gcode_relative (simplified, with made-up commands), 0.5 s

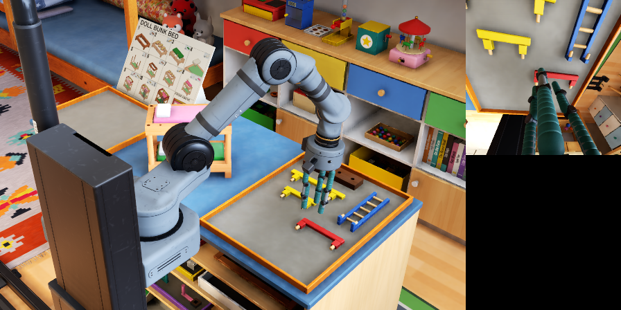R 532 -131 78, -10 3 -99, 77 -63 -9, 40. Base. Camera -576 -858 1106, 61 57 -55, 69 -73 1

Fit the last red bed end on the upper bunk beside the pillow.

G91 G1 X-5.7 Y-34.5 Z-20.4 A-0.8 B-4.8 C30.1 S40.1
